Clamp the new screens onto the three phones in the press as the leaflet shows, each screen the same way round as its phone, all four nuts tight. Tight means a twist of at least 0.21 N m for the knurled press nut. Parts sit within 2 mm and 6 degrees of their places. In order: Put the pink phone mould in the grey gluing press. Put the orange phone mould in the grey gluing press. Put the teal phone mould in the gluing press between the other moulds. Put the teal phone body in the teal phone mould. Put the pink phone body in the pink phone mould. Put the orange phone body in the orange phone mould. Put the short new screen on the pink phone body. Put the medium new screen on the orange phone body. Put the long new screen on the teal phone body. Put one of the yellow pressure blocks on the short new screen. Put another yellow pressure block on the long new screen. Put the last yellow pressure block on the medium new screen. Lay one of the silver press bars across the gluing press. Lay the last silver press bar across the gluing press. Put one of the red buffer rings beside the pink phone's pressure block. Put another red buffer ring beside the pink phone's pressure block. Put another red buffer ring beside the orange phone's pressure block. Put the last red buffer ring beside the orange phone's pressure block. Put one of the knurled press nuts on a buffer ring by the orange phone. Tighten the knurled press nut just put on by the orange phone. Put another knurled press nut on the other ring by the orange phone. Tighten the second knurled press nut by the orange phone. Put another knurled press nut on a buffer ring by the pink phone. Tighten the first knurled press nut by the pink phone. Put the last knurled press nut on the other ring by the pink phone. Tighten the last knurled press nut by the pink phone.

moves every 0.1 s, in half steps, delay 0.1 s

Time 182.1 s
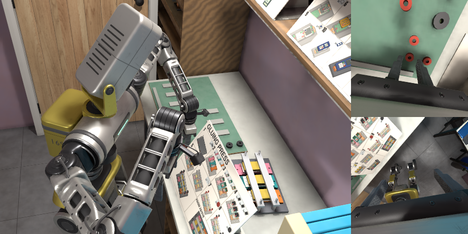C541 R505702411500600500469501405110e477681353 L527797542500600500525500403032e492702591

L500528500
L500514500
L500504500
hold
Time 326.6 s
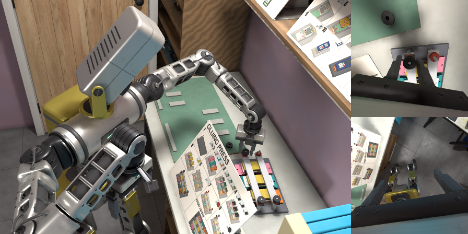C541 R483702394500600500441500420110e438680348 L589787521500600500597500477036e537704562

L500500500500612500500
L500500500500612500500
L500500500500612500500
L500500500500612500500
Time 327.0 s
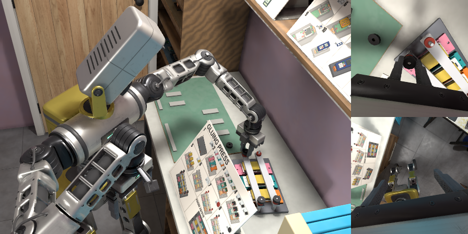C541 R483702394500600500441500420110e438680348 L590787521500600500555500417027e537704562

L500500500500612500500
L500500500500614500500
L500500500500614500500
L500500500500612500500
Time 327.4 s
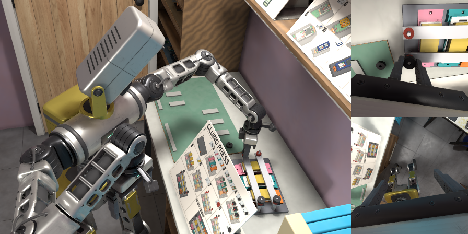C541 R483702394500600500441500420110e438680348 L590787521500600500475500403027e537704562

L500500500500612500500
L500500500500612500500
L500500500500614500500
L500500500500614500500
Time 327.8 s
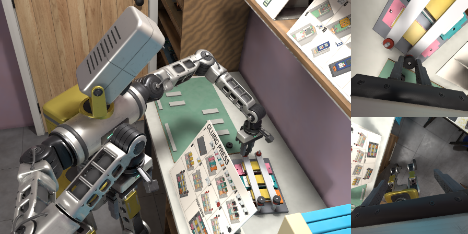C541 R483702394500600500441500420110e438680348 L590787521500600500412500453027e537704562

L500500500500612500500
L500500500500612500500
L500500500500612500500
L500498500500612500500
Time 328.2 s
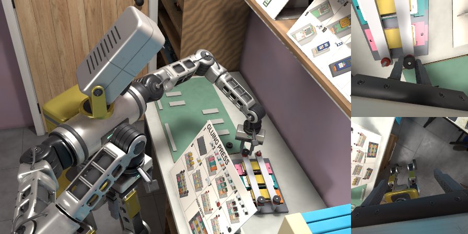C541 R483702394500600500441500420110e438680348 L589787521500600500406500534027e537704562

L500498500500614500500
L500498500500614500500
L500498500500612500500
L500498500500612500500
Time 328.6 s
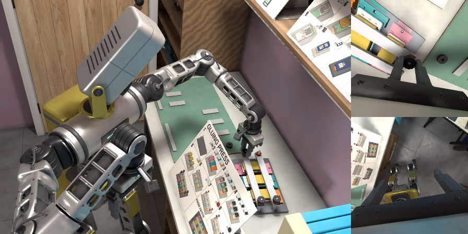C541 R483702394500600500441500420110e438680348 L589788521500600500463500593027e537704562

L500498500500612500500
L500498500500598500509
L500498500500520500500
L500498500500436500500
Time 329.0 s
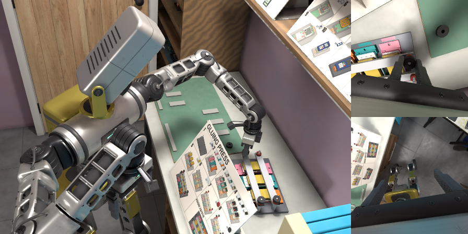C541 R483702394500600500441500420110e438680348 L589788521500600500540500592032e537705562

L500500500500396500500
L500502500500388500500
L500502500500388500500
L500500500500388500500
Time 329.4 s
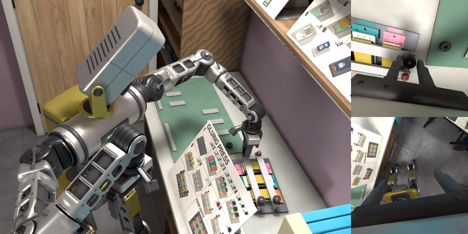C541 R483702394500600500441500420110e438680348 L590787521500600500479500598036e537705562

L500500500500386500500
L500500500500386500500
L500500500500388500500
L500500500500388500500
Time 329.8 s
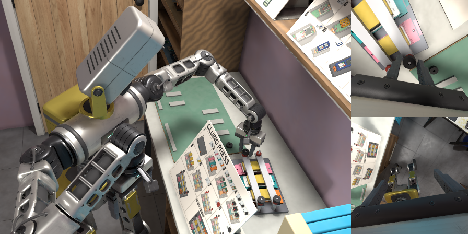C541 R483702394500600500441500420110e438680348 L590787521500600500413500550036e537705562

L500500500500388500500
L500500500500388500500
L500500500500388500500
L500500500500388500500
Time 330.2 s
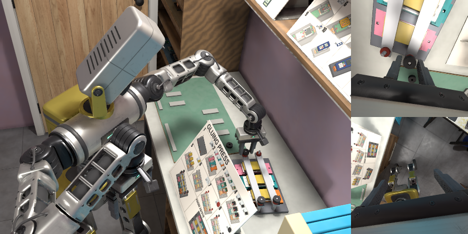C541 R483702394500600500441500420110e438680348 L590787521500600500405500470036e537705562

L500500500500386500500
L498500499500386500500
L498500499500388500500
L500500500500388500500
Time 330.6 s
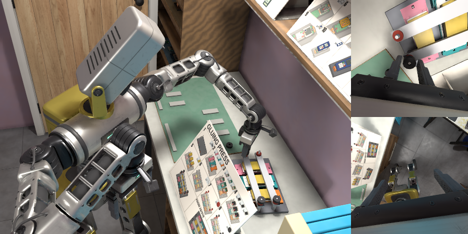C541 R483702394500600500441500420110e438680348 L589787521500600500459500409036e537705562

L501500503500388500500e504494499
L500500500500388500500
L502498501500388500500
L498500499502388501500
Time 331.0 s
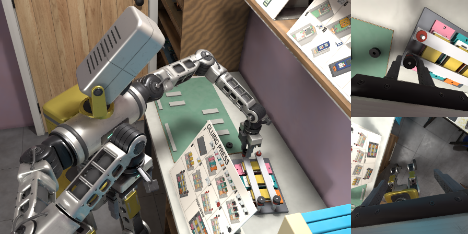C541 R483702394500600500441500420110e438679348 L590787521500600500540500408036e537704562

L500500500500386500500
L500502500500394500500
L500500500500434500500
L500500500500476500500
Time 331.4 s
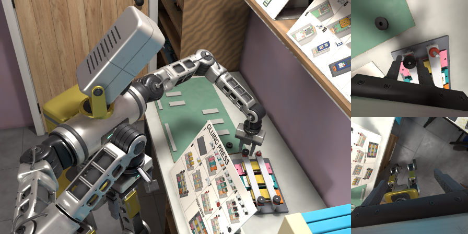C541 R483702394500600500441500420110e438679348 L589787521500600500594500467036e537704562

hold
hold
L500500500500548500489
L500500500500594500500
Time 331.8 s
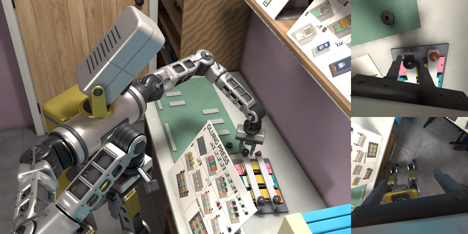C541 R483702394500600500441500420110e438679348 L589787521500600500597500477036e537704562

L498500499500612500500
L498500499500612500500
L498500499500612500497
L498500499500612500500
